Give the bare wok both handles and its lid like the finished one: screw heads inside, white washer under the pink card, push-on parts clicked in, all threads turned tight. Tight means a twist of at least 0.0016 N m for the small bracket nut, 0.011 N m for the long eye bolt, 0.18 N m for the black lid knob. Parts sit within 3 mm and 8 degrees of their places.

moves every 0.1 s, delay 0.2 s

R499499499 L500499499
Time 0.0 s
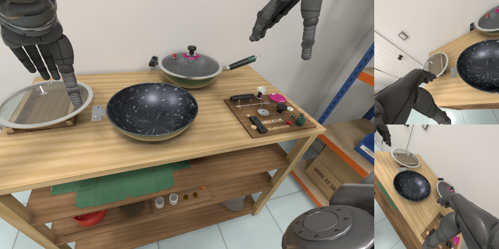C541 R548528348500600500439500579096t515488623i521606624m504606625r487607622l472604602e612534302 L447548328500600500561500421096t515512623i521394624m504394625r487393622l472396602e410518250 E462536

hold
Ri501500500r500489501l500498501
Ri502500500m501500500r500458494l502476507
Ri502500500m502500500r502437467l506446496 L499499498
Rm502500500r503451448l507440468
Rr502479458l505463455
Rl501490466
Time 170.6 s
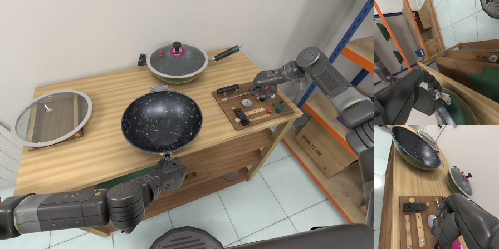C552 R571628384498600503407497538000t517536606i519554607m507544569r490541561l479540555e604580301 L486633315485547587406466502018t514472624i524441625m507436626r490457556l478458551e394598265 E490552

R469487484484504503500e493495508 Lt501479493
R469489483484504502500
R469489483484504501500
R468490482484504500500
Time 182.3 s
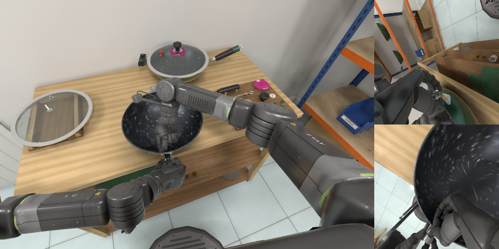C552 R480638326506546411472586542000t517536606i519553608m507543569r490541561l479540555e551586316 L486633315485547587406466502018t515472624i525441625m505437625r490457556l478458551e395598265 E490552

Rt500501500i500499500
Rt500499500i500501500
Rt500498500i500502500
Rt500497500i500503499
Ri500502500
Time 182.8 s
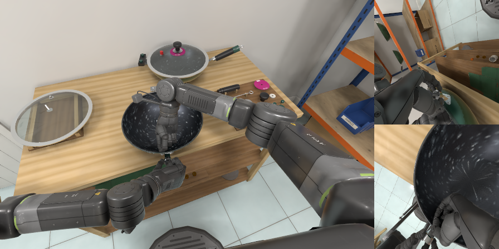C552 R480638326506546411472586542000t517536606i519554609m507543569r490541561l479540555e551586316 L486633315485547587406466502018t515472624i525441625m505437625r490457556l478458551e395598265 E490552

hold
Rt500498500
Rt500498501
Rt500498501
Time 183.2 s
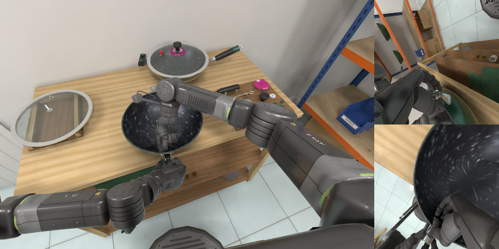C552 R480638326506546411472586542002t517534606i519557608m507543569r490541561l479540555e551586316 L486633314485547587406466502018t515472624i525441625m505437625r490457556l478458551e395598265 E490552

hold
Lt498480494i498505499
Rt500498501
hold
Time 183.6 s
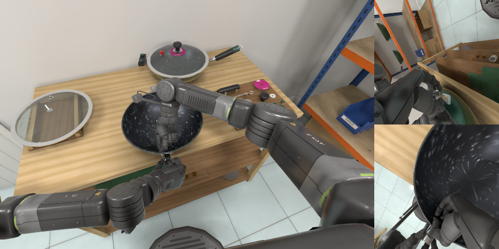C552 R480638326506545411472586542002t517533606i519557608m507543569r490541561l479540555e551586316 L486633314485547587406466502018t515472624i525441625m505437625r490457556l478458551e395598265 E490552

hold
R500495505
R501490512
R507479518t500501501i499502500m500500501r500500501l500500501
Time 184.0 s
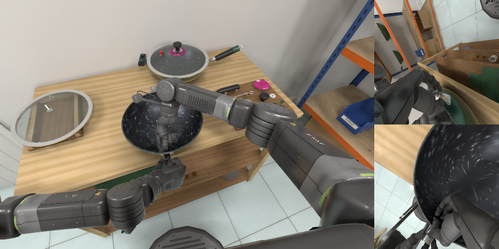C552 R480638326506545411472586542003t517533606i519557608m507543569r490541561l479540555e551586316 L486633314485547587406466502018t514472624i524441625m505437625r490457556l478458551e395598265 E490552

R515467520t500503500m500500503r500500502l500499502e508480509
R525458521501500502500t500503500m500500504r500499504l500499503e521477510
R534457521503500503500m500500502
R544466524506500507500m500500502r500500502l500500502
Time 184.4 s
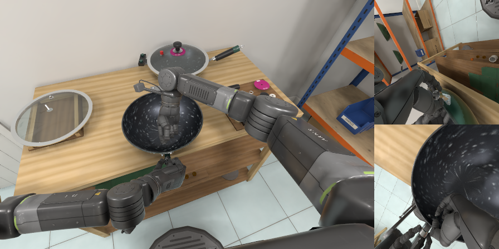C552 R483630332506546411472586542003t517533607i518558608m507543570r490541562l479540556e552581319 L486633314485547587406467502018t514472624i524441625m505437625r490457556l478458551e395598265 E490552

R550479526510500511500m500500502r500500502
R555488528513500513500l500500501
R555492527514500512500 Lt500479493i499505498
R555495527516500511500
